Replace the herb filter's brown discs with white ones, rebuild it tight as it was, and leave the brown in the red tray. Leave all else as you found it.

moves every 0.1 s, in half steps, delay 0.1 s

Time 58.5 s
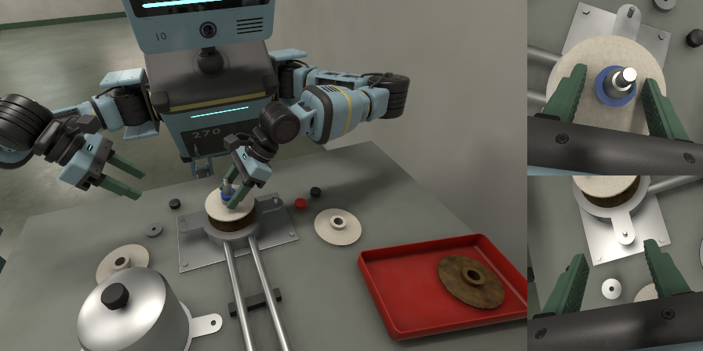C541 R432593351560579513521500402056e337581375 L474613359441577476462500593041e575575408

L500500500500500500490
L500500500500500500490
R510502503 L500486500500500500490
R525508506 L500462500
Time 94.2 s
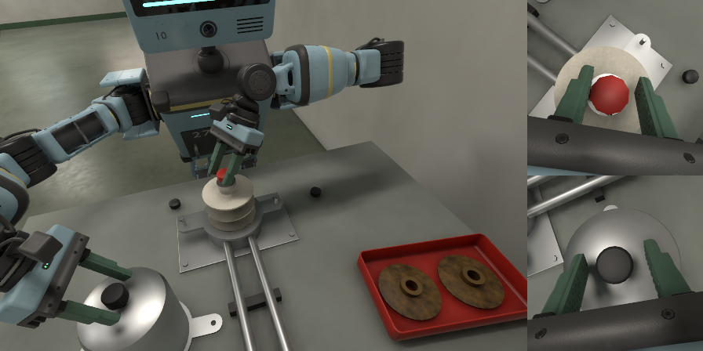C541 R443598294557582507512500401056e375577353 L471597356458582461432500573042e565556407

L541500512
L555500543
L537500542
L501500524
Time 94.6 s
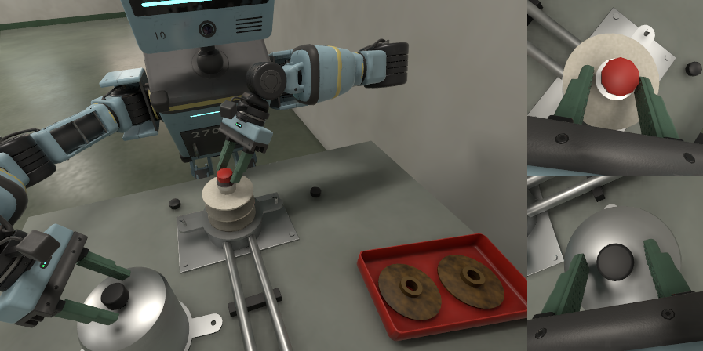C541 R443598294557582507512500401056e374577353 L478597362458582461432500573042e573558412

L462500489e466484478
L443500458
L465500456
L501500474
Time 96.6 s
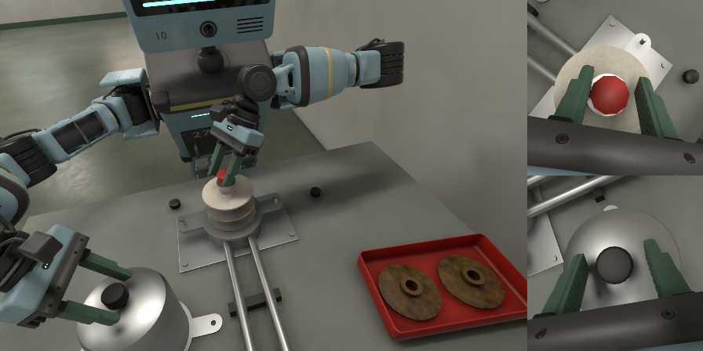C541 R443598294557582507512500401056e375577353 L471597356458582461432500573042e566556407

L540500513
L555500543
L537500542
L501502524
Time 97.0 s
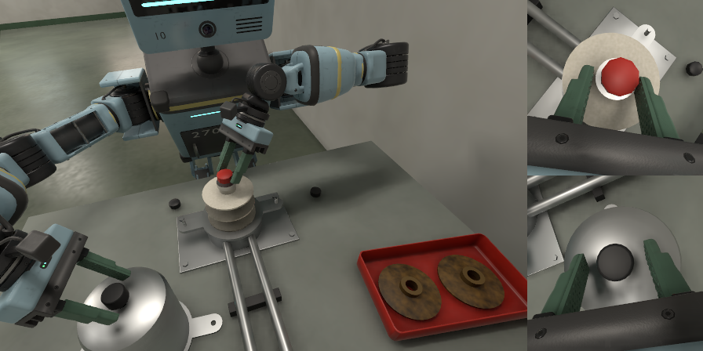C541 R443598294557582507512500401056e375577353 L479597362458582461432500573042e573558413

L460502487
L445500457
L465500456e461494472
L502500476e495500496
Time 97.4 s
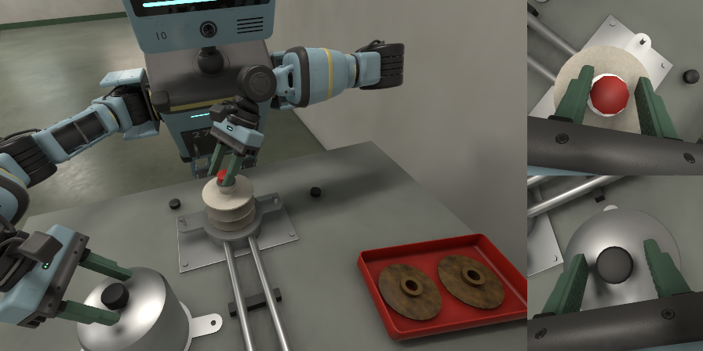C541 R443598294557582507512500401056e375577353 L471598356458582461432500573042e566557407

L540500513
L555500543
L537500542
L501500524
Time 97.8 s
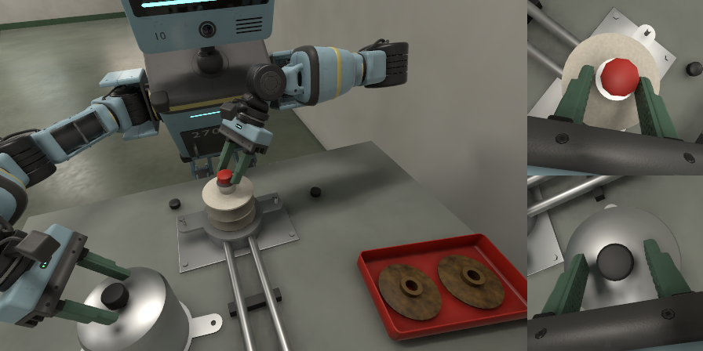C541 R443598294557582507512500401056e375577353 L478597362458582461432500573042e573558413

L462502489
L445502457
L465502456
L501502474e494500495
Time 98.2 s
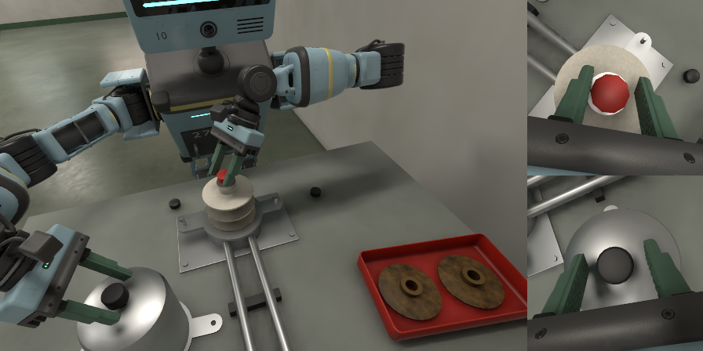C541 R443598294557582507512500401056e375577353 L471598356458582461432500573042e566557406

L540500513
L553498540
L527498522
L486498495
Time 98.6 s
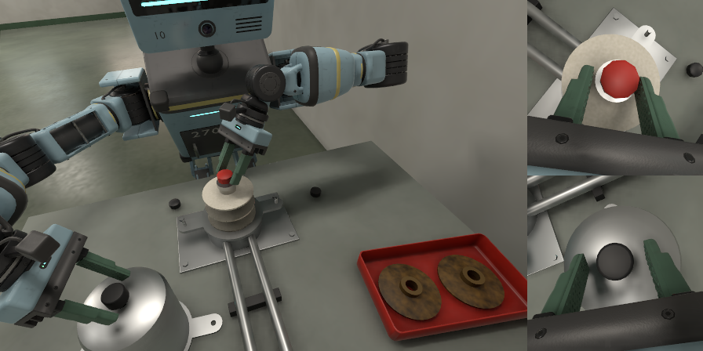C541 R443598294557582507512500401056e374577353 L477598360458582461432500573042e572558411

L478500487
hold
hold
hold
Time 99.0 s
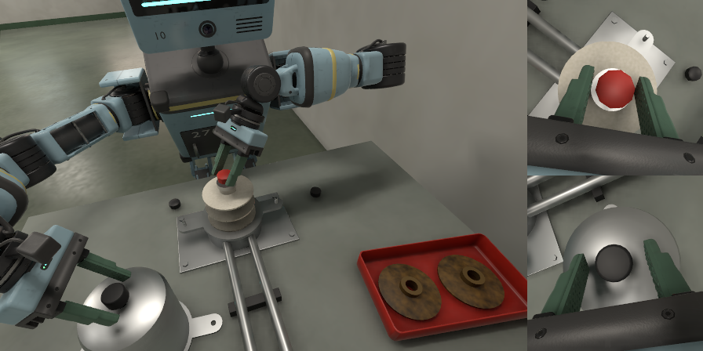C541 R443598294557582507512500401056e375577353 L474598358458582461432500573042e569557409

hold
L497500500500500500460
L500500500500500500460
L500500500500500500465
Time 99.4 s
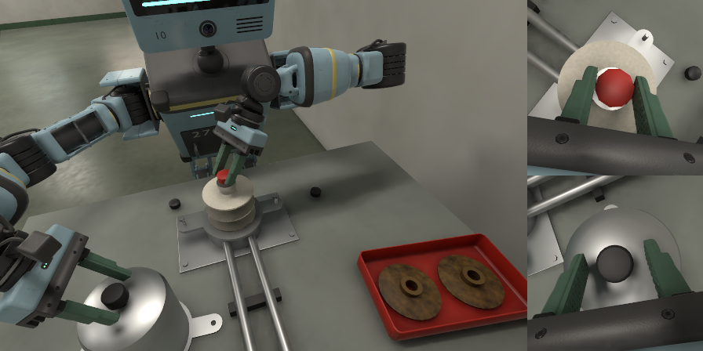C541 R443598294557582507512500401056e375577353 L474598358458582461432500573035e569557409

hold
hold
L500500500500510500500
L500500500500522500500
L498500501500536500500
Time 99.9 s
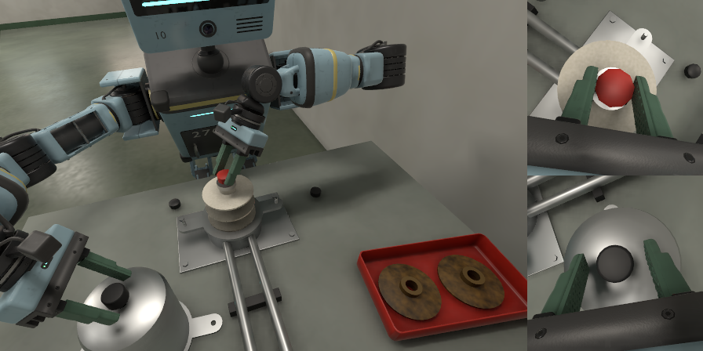C541 R443598294557582507512500401056e375577353 L474598359455582464437500578035e570559409

L500498503500546500500
L498498504500552500500
L498498504500556500500
L498498504498554501500e488532481
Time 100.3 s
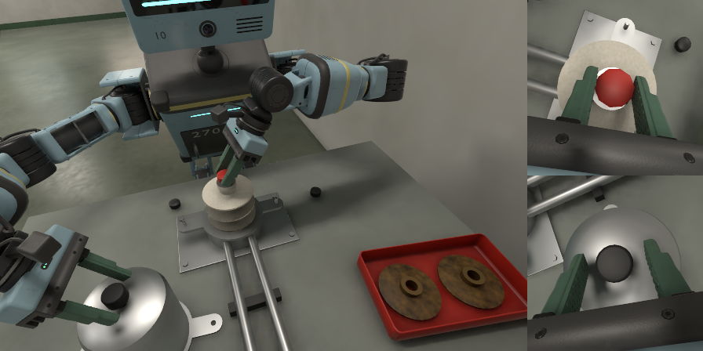C541 R443598294557582507512500401056e375577353 L474598359446582483469500595035e570567406

L500498503498548501500
L500498503498538501500
L500498503500526500500
L501498502500516500500
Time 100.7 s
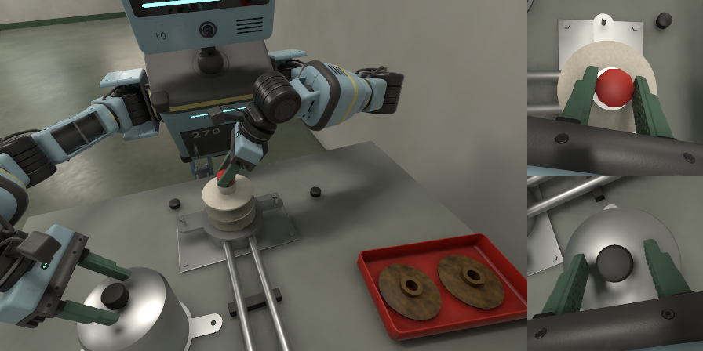C541 R443598294557582507512500401056e375577353 L474598360443582497495500600035e567571403

hold
hold
L500498500
hold
R500500500500500500460 L500498500500502500540
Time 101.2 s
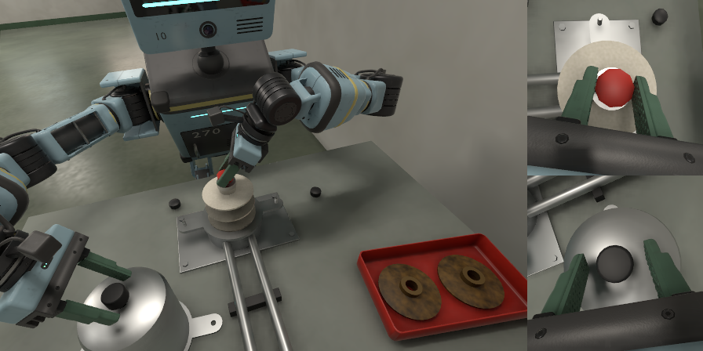C541 R443598294557582507512500401056e375577353 L474598360443582499497500600035e567571403

R500500500500500500460 L500498500500502500540
R500500500500500500460 L500498500500502500540
R500500500500500500461 L500502500500500500533
L500502500
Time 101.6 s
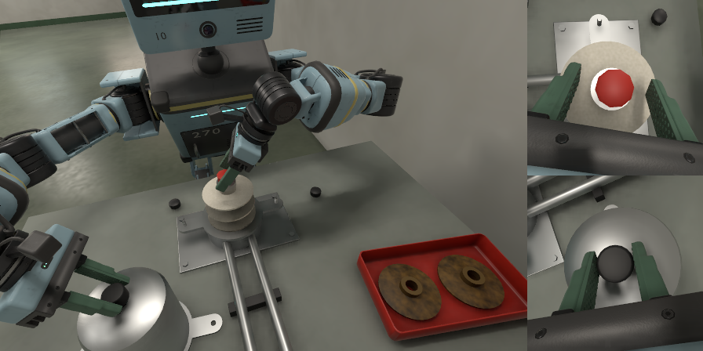C541 R443598294557582507512500401034e375577353 L474598360443582499498500600080e567571403

hold
R500490500 L508490501
R500472500 L521472502
R504446505 L532466503
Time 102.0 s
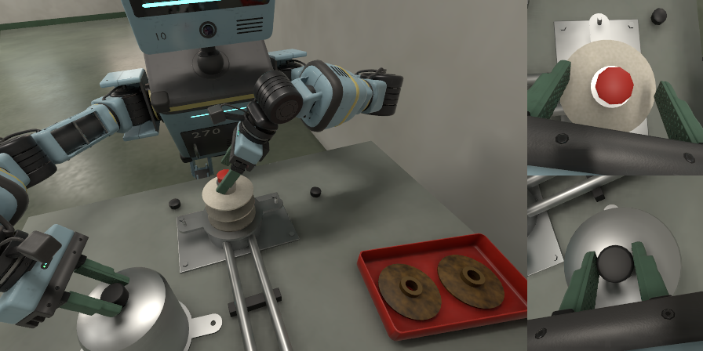C541 R443595294556582508512501401034e375576353 L477594360443582499498500600084e568570404

R508422514 L544474509500496500500e530490527
R510410523 L565494516500488500500e550500543
R517410532 L586520525500480500500e572514566
R521416542499498498500 L599540528500476500500e581526581
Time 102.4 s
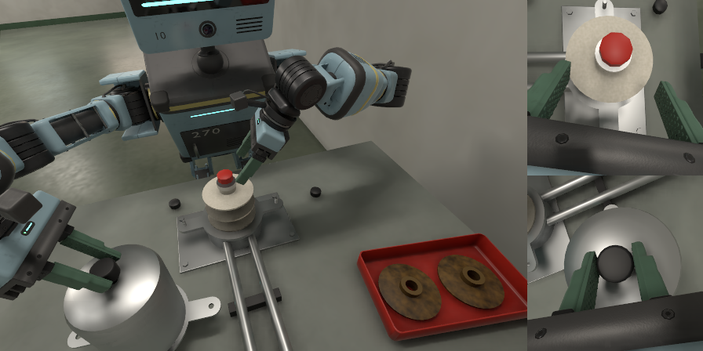C541 R445580298557582507512500401034e378568353 L490594363443582494489500599084e579570413

R525426549 L600550530500474500500e577532589
R528426554499498498500 L583546527500476500500e560528580
R529438558500498500500 L558538521502482499500e537520560
R531438562499496498500 L534522512500490500500
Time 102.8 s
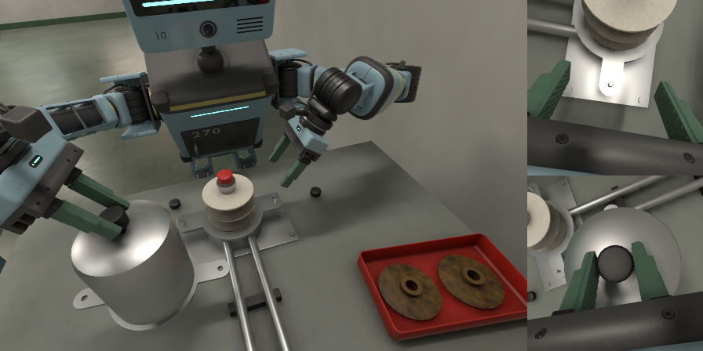C541 R451565310556582508514500401034e379561355 L508603368445582484472500596084e592576430

R533442563
R534446565500498500500 L502502503
R533448568500496500500e507468512
R535452569
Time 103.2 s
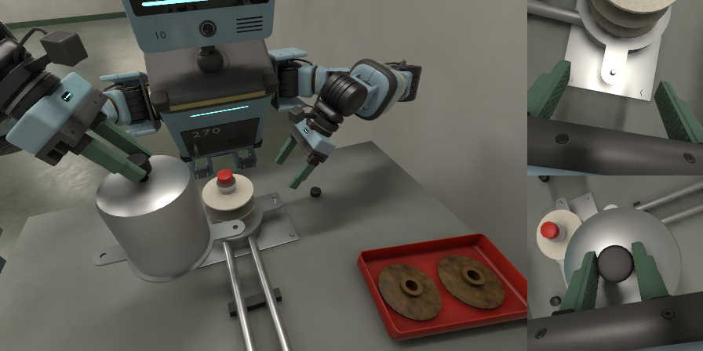C541 R459554324556582509516500401034e380555357 L509605369445582483471500596084e593577432

R536456571499498498500
R537460572499496498500
R538464574 L500500500
R539470576500496500500
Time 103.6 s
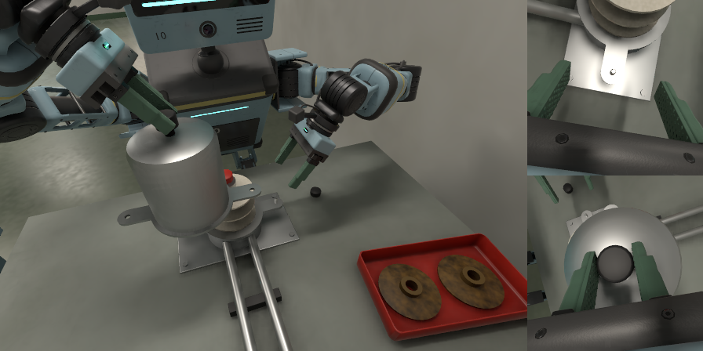C541 R467546340556582510518500402034e382550359 L509605369445582483471500596084e593577432

R538474577
R534482572
R531492564500498500500
R523508548500496500500
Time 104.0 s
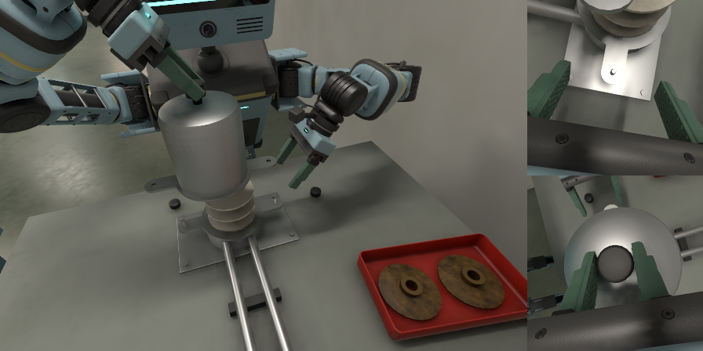C541 R475543356556582511520500402034e386546360 L509605369445582483471500596084e593577432

R514518529e494504499
R505530514e486514495
R501544504e480522493
R498554501
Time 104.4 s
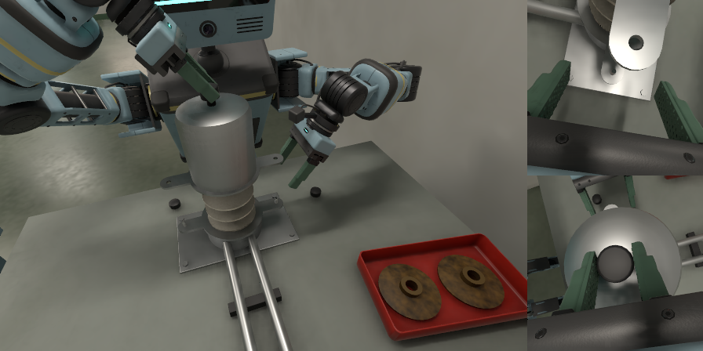C541 R478551360556582512521500402034e384549359 L509605369445582483471500596084e593577432

R497556500
R497556500
R498558501
R498556501
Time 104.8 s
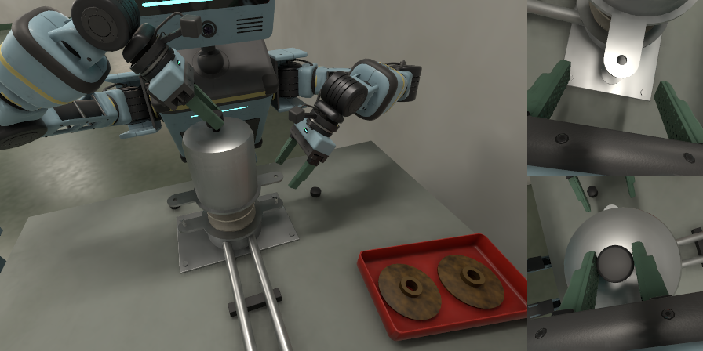C541 R478565360556582512521500402034e380556357 L509605369445582483471500596084e593577432

R498554501
R497546500
R497536500e486516498
R498520501e490508500
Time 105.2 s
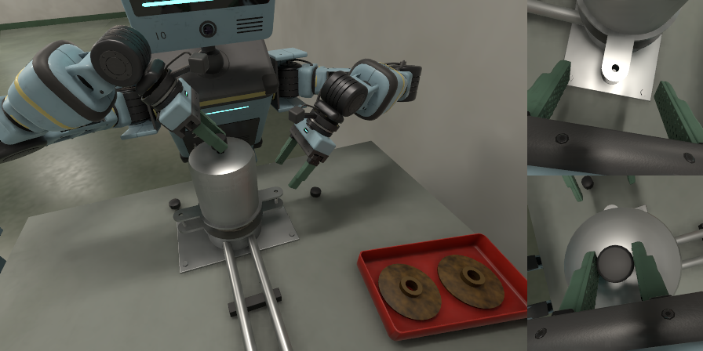C541 R477576360556582512521500402034e377562355 L509605369445582483471500596084e593577432

Re496502501
hold
hold
hold
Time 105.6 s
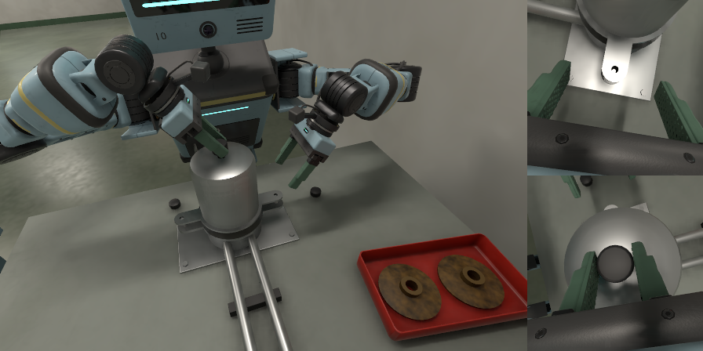C541 R477577360556582512521500402034e377562355 L509605369445582483471500596084e593577432

R500506500500500497500
R501514502
R501518502
R498516501
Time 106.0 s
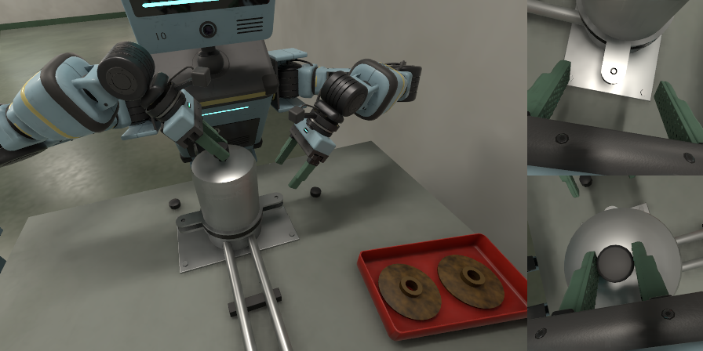C541 R478580360556582512521500402034e376564355 L509605369445582483471500596084e593577432

R498516501
R498512501
hold
hold
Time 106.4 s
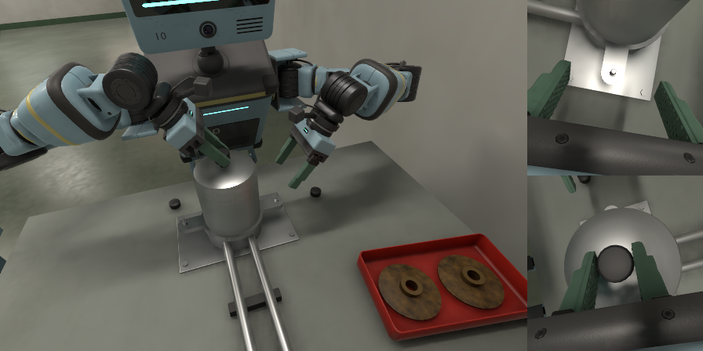C541 R478583360557582512521500402034e375566355 L509605369445582483471500596084e593577432

R500502500500500503521 L510508507500500500470
R500500500 L522520516
R500500500500500500500 L535532526
R498496501 L544540535
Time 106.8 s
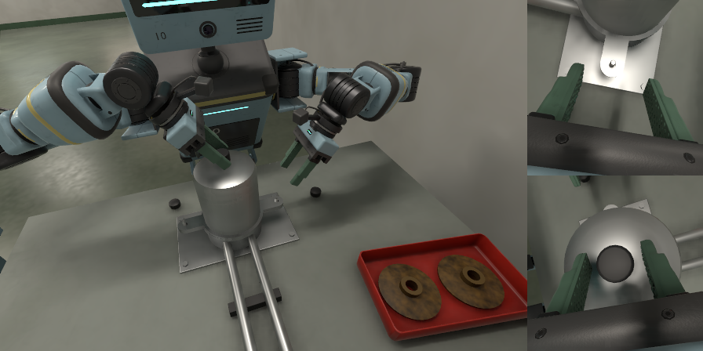C541 R478583360556582512521500402055e375565355 L514609372445582483471500596054e595580437

R486482498 L553548540
R472468496 L558552544
R459466498500492500500 L559554545
R448476507500482500500 L558554544e513510578
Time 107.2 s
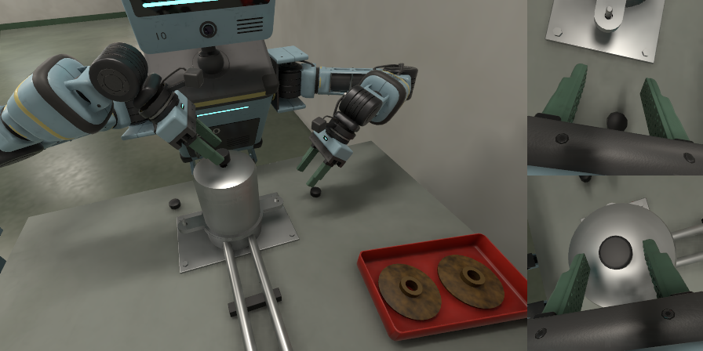C541 R472578360556582513523500403055e372564356 L526620382445582483471500596054e600586454

R427500520500466500500 L552548539
R408526531501450502500e444536515 L542540533
R400554537501442502500 L531530524502500499500
R402574543500438500500 L521518514
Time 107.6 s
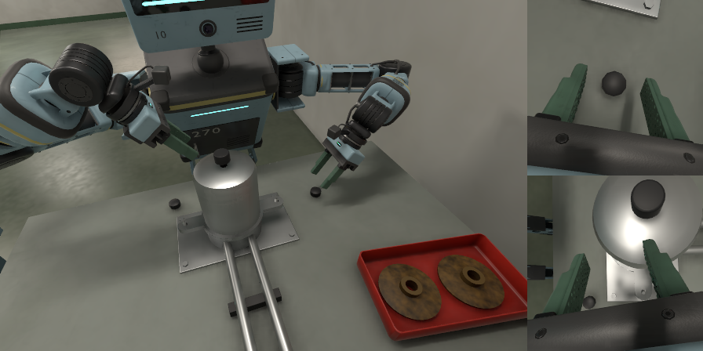C541 R451584367547582533558500419055e360572359 L536629390445582483471500596054e602587467

R410590543500438500500 L510510507
R419598539500442500500
R430606533501452502500e459550526
R440612527501460502500e465544526
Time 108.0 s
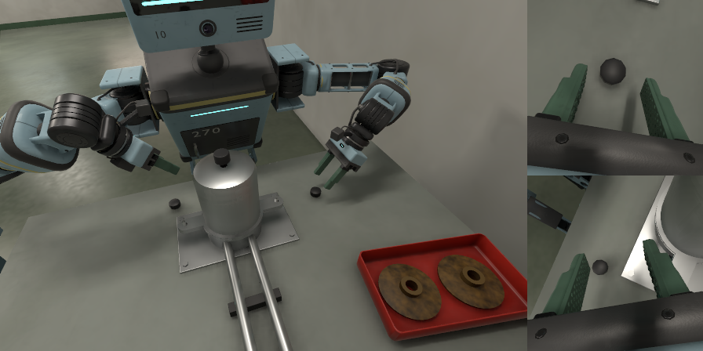C541 R436603374532582548583499445055e349585365 L537630390445582483471500596054e602587469

R456612521500468500500e472544523
R469606516500478500500e482540519
R483586508501488502500e487530512
R494556502
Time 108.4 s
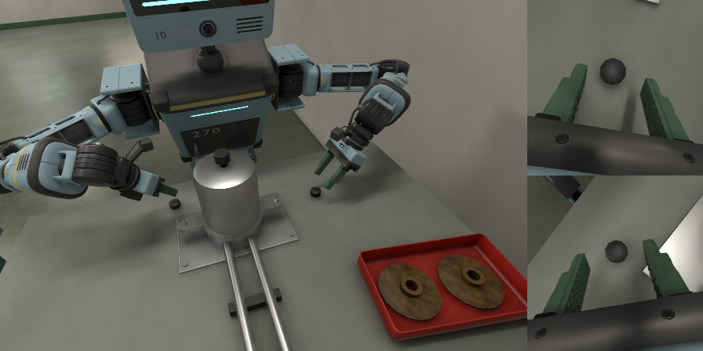C541 R429626378523581553592500461055e344593369 L537630390445582483471500596054e602587469

R498528501
hold
hold
hold
hold
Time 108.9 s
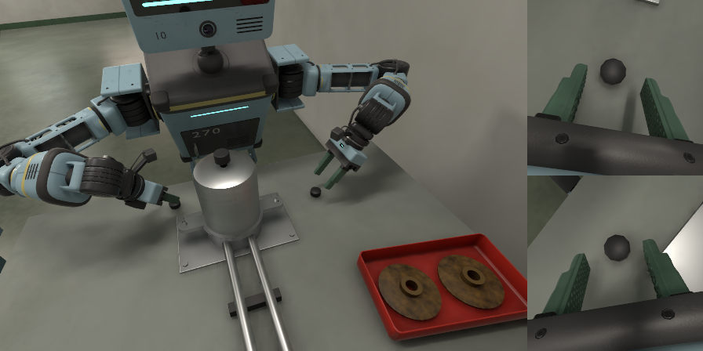C541 R428629378523582553592500460055e343595370 L537630390445582483471500596054e602587468

R506524511 L489524496
R511548522 L477548492
R510550523 L474550492
R509538518 L481540494
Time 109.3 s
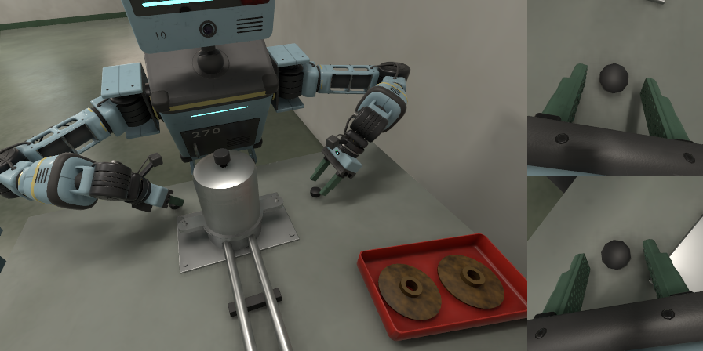C541 R430637381522582553592500461055e344598370 L533638389445582483471500596054e602590465

R506522511 L488522497
hold
hold
hold
R500500500499498498460 L503500500500500500460
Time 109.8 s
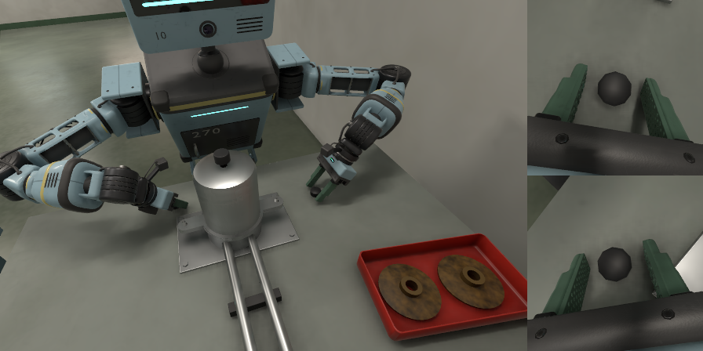C541 R431640383523582553592500461055e344599370 L531640389445582483471500596054e601591464

R500500500499498498460 L502500499500500500460
R500500500500500500460 L500500500500500500460
R500498500500500500460 L500500500500500500461
hold
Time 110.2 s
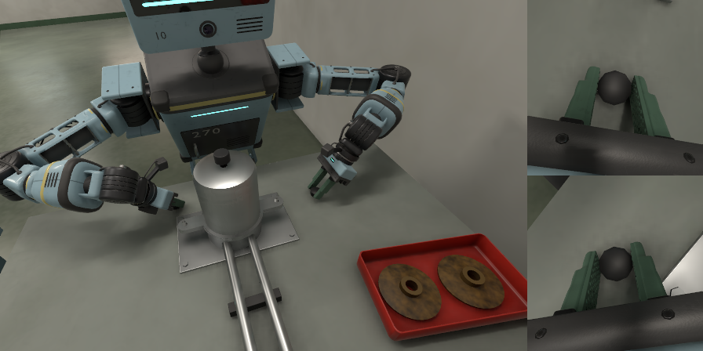C541 R431640383523582553592500461031e344599370 L532640389445582483471500596031e601591464

R500500500
R499488498500502500500 L499486498
R500466497 L496462498
R509444486500510500500 L483442490500498500500
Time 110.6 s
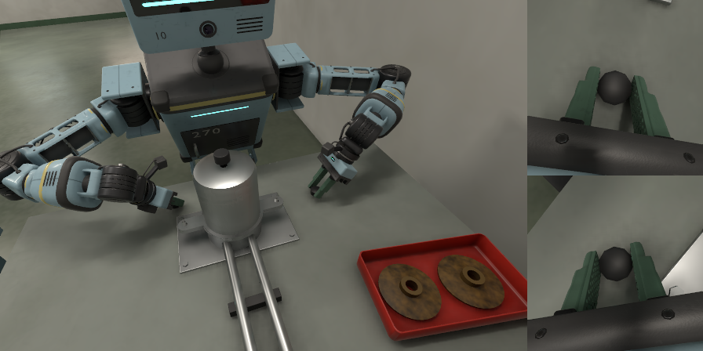C541 R431636382523582553592499460031e344598370 L531637388445582483471500596031e601590464

R524432465501524502500 L465432476500494500500
R539430438501540502500e515468484 L440432457500490500500e490476427
R553436415500556500500e518468481 L418438441500486500500e480470400
R558450404500562500500e521478482 L408450434500484500500
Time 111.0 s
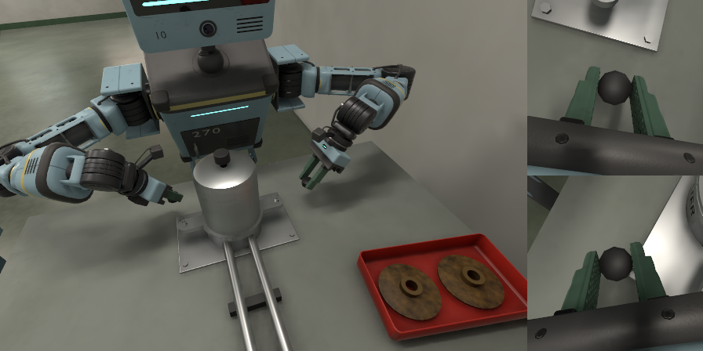C541 R439622370537582544577500436031e347592366 L519622380447582479464500593031e599585449

R555468406500560500500e524486482 L410466437500484500500
R545484424499550498500e518490487 L427482450498488501500
R531498449499536498500 L449496466498492501500
R517504472497520500500 L473502480498494501500
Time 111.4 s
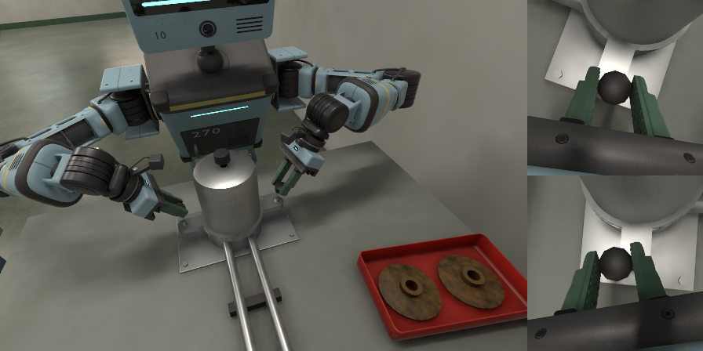C541 R449617353551582527547500412031e351590363 L502618368449582474455500589031e592581430

R506504488498508501500 L491502492
R500502497500502500500
hold
hold
